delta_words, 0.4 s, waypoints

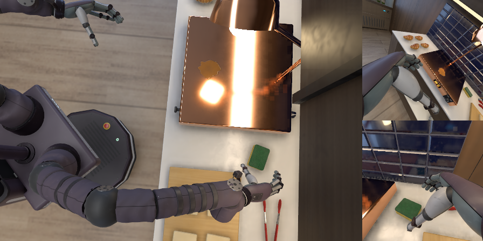R 299 967 -35, 26 81 53, 96 -15 -24, 107, tips 15 -19 139, 21 102 140, 4 103 141, -12 104 136, -28 106 120. L -253 825 452, 69 44 -57, -54 -21 -82, 114, tips 15 24 137, 21 -109 141, 4 -109 141, -13 -110 136, -28 -111 118. Camera 1083, 0 99 16, 100 0 0

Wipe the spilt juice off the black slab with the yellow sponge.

R right 3 down 10 away 4 tipaway 0 close 1t500500500i500500500m500500500r500500500l500501500 L right 0 tipaway 0
